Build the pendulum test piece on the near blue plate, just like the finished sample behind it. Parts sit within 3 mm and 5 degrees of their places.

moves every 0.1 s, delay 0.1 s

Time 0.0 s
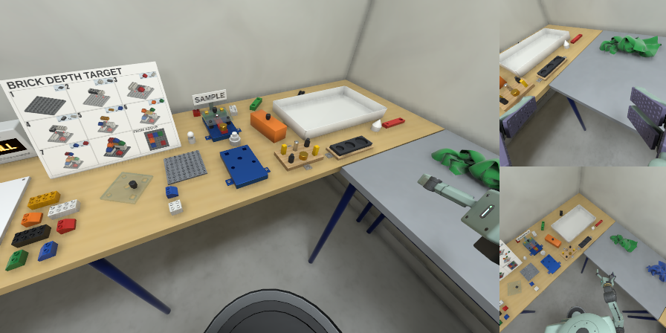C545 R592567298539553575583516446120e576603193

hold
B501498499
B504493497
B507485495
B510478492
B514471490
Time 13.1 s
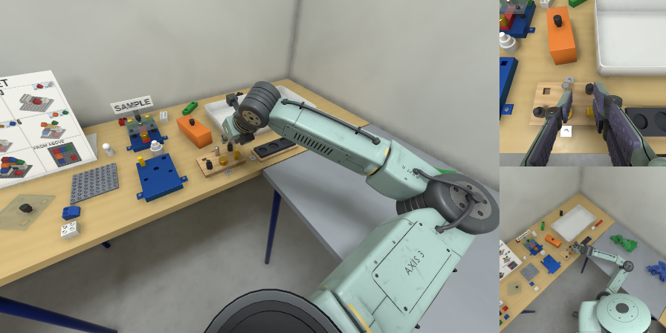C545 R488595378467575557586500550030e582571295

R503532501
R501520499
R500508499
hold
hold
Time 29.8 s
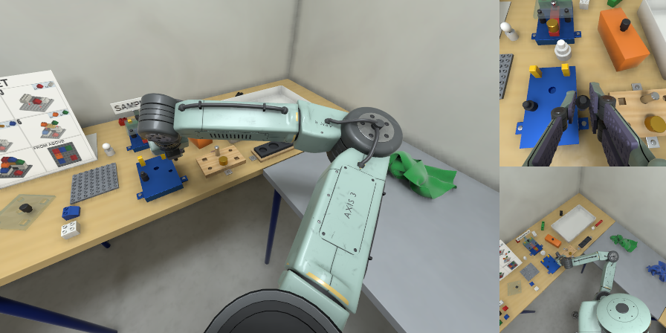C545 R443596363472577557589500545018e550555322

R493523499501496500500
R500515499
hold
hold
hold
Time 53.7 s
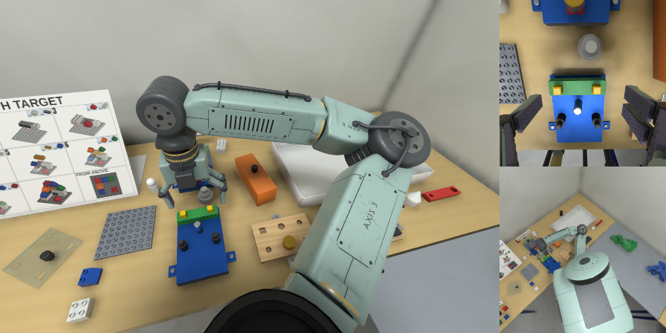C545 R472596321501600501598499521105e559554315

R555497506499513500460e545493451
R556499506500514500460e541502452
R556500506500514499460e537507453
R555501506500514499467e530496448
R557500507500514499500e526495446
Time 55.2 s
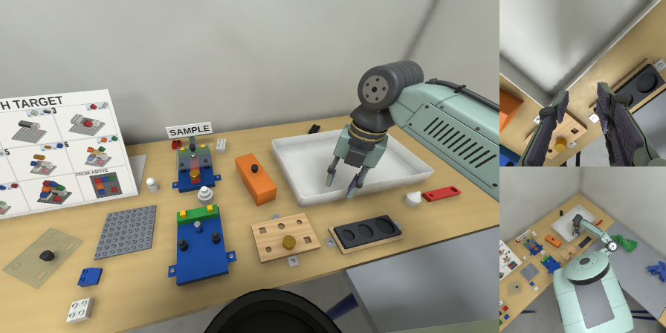C545 R562595331500600499584500446041e593552249

R557500507500515500500e501503493
R556500507501514499500e501503497
R555500507501514499500e500501501
R555500507500514499500e500500506
R555500508500514499500e500501510
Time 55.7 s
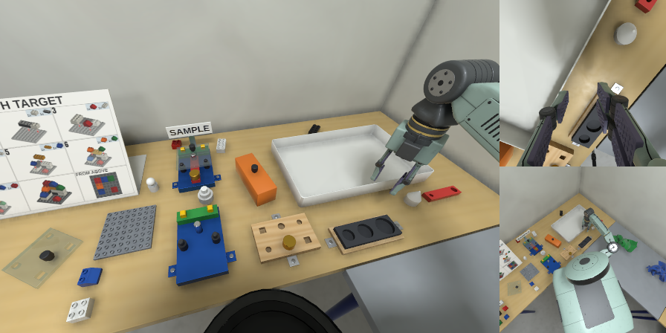C545 R593594334499600500567500425041e593552246

R555500508500514499500e500502513
R555501508500514499500e500503518
R556500508500514499500e499502522
R555501508501514498500e498500524
R553506508501514498500
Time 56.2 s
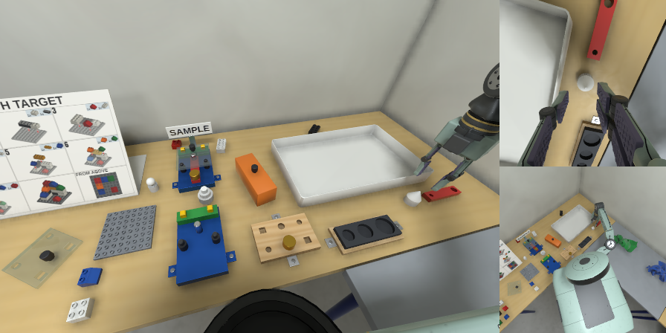C545 R623595337498600499545500411041e593554254

R548512508500513499500
R531523506500511499500
R512529504500509498500
R502520502500506498500
hold
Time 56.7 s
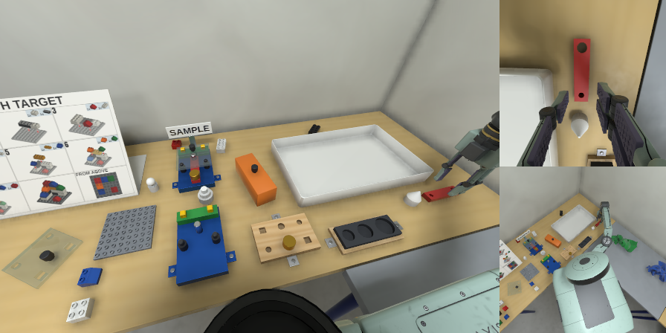C545 R640605340499600499525500403041e592559265

hold
R500500501
R500502501
R499513502501499500500e501502496
R499525502
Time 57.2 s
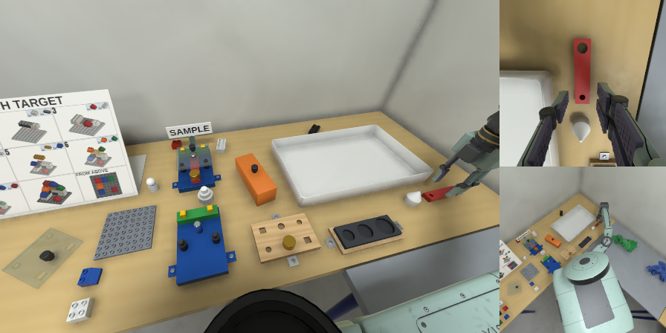C545 R640606340500600500524500403041e593560265

R500527501
R499522501
R500511500
hold
R500500500
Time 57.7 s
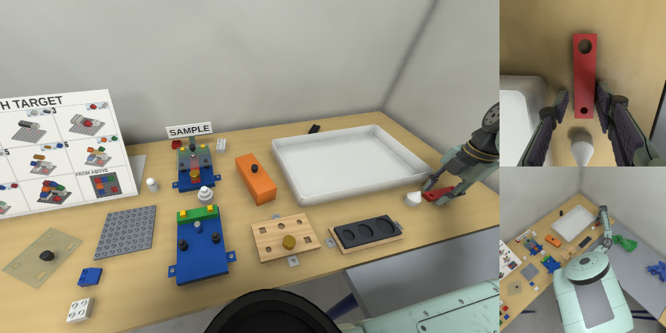C545 R640616340500600500525500403041e594565263

hold
R500500500500500500475
hold
hold
hold
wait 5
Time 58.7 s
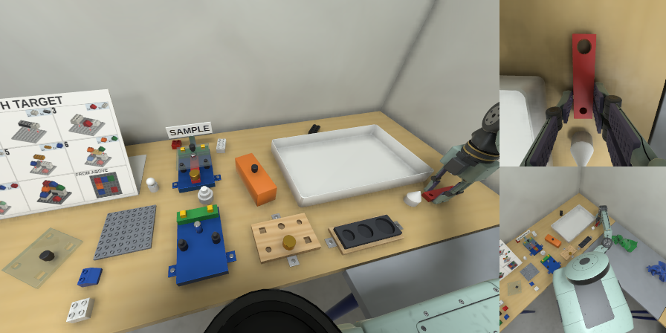C545 R640616340500600500525500403027e594565263

hold
hold
hold
R500499500
R500491500
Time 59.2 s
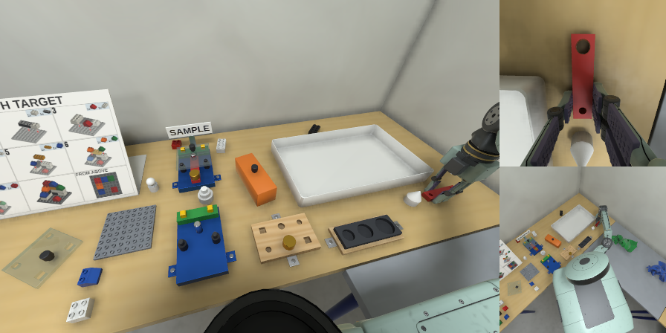C545 R640616340500600500525500403026e594565263

R500479500
R500468500
R500461500
R500457500e492477510
R500456500e491475512
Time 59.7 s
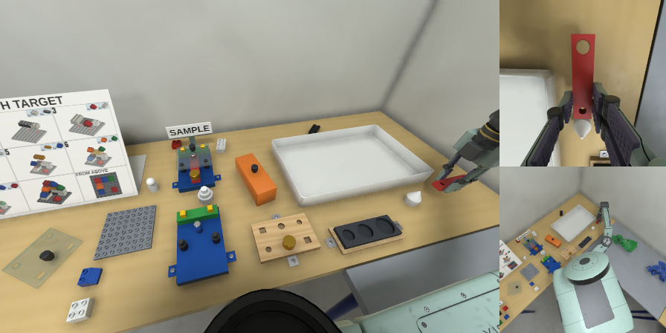C545 R640601340500600501525501403026e593559265

R499462500
R500470501
R500485500
R500496500
hold
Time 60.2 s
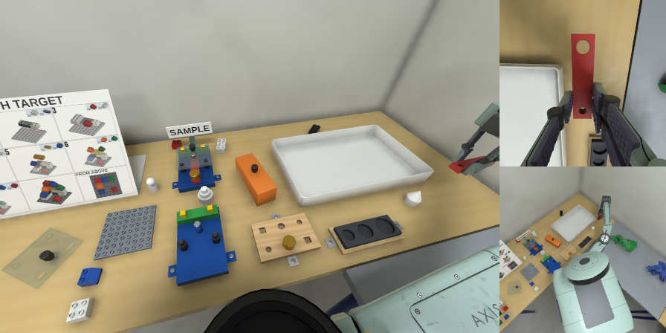C545 R640586340500600501525500403026e589550270

hold
R500500500
hold
hold
R501500499
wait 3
B499500500
B493499503
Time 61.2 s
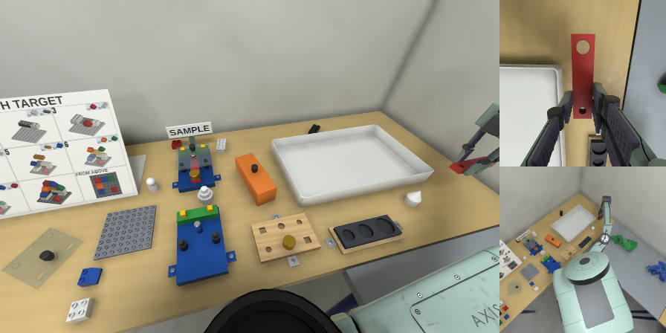C545 R640586340500600500525500403026e589550270

B483498508
B471497514
R499498499 B460496520
B451495525
B444494528
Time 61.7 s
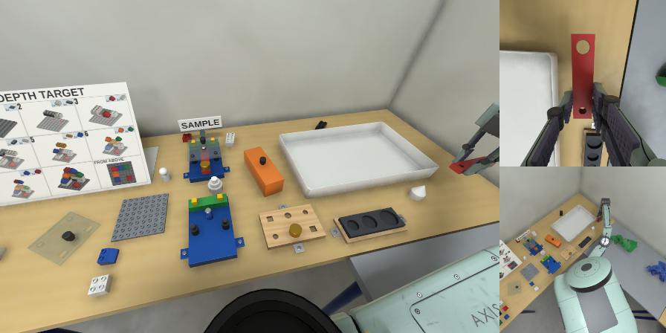C545 R640586340500600500525500403026e589550269

B439493530
B437492531
B437492531
B436493532
B441493530
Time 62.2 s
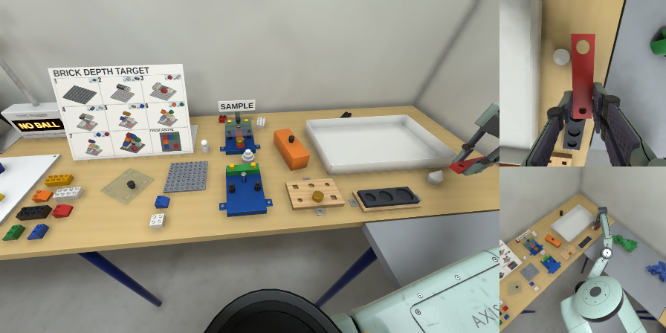C545 R640586340500600500525500403026e589550269

B448494526
B457495522
B465497517
B477498512
B490499505
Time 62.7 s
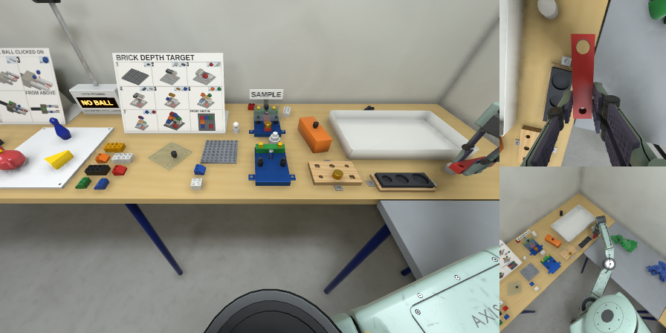C545 R640586340500600501525501403026e589551270

hold
hold
hold
hold
hold
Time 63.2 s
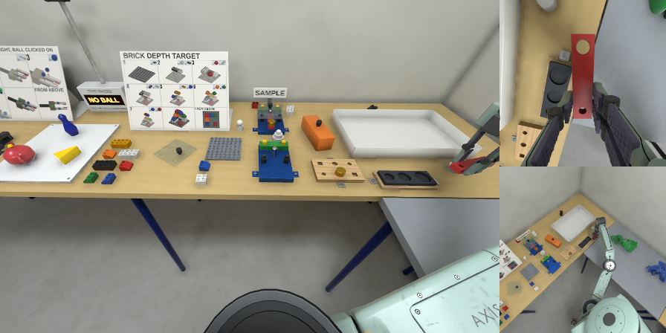C545 R640586340500600500525500403026e589550270

R490501502
R478502504
R467502507500499500500
R460503509500497501500e503499487
R453504510500491501500e502498488
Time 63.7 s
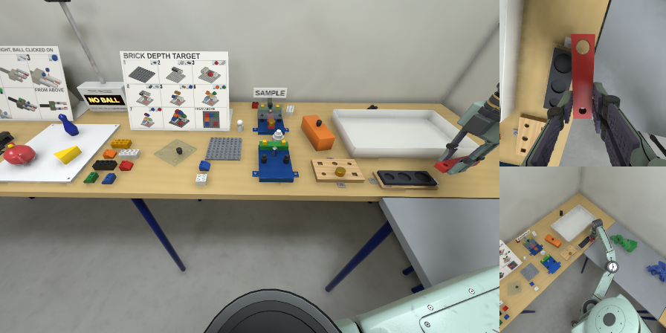C545 R629587342501600500526500403026e590551265

R451504510500485501500e502500492
R450503510500482501500e501501495
R448504511500481501500e501502500
R448504511500481501500e500501503
R447505511500481501500e499500506
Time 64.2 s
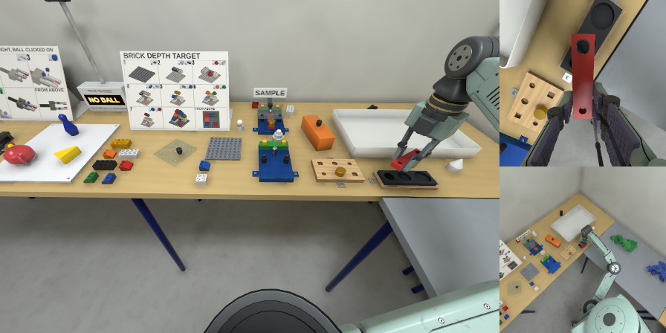C545 R603589348500600500553500415026e591551261

R448504511500481500500e499502509
R448504511500481500500e498502513
R448504511500482501500e497502516
R447504511500481501500e496502518
R449504511500481501500e495501520
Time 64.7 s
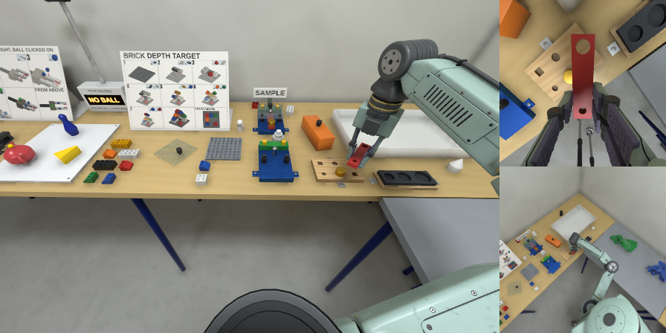C545 R575592354501600500578500438026e590551266

R448505511500481501500e494502523
R448505511500482500500e492502525
R450504511500482500500e490501527
R449504511500482501500e489501528
R449504510500482501500e487501529
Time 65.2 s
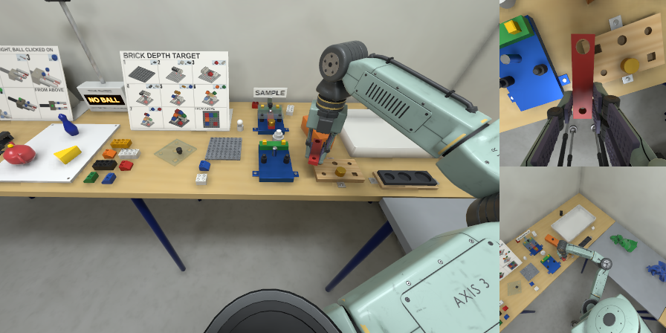C545 R547594360500600500595500469026e586552279

R450506510500482500500e485502530
R455507509500483500500e485503528
R468512507500488500500e490506520
R481516504501493501500e496509511
R492512502501497501500
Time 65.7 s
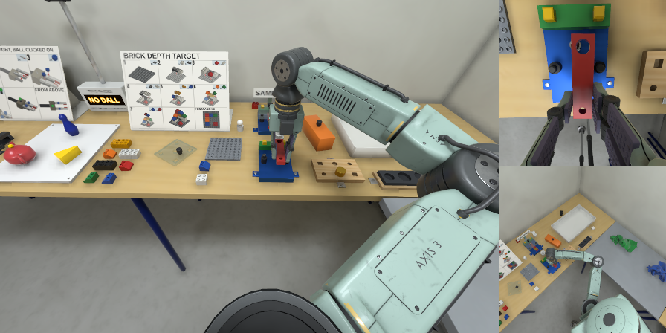C545 R524599364501600500600499496026e579553293

R498505500
R500500500500500500500
hold
hold
R500500500
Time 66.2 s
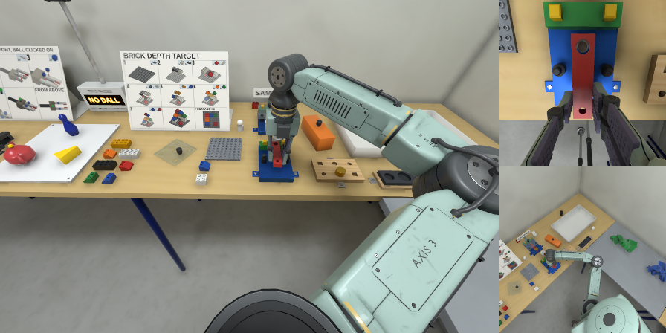C545 R523601364500600500600500498026e579555294

R501501501500499500500
R501503501
R500505501
R499505500
R500505500
R500505500
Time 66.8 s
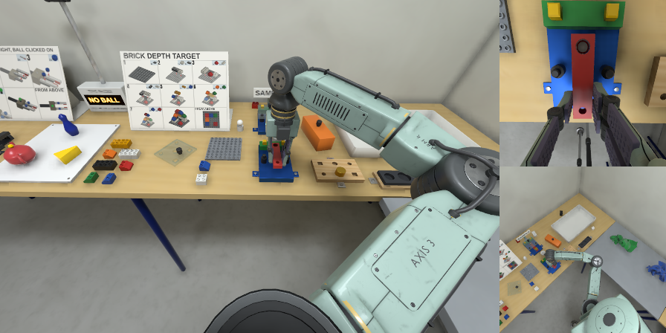C545 R523603365500600500600500499026e579556295

R500506500
R500506500
R501505500
R500505500
R500505500
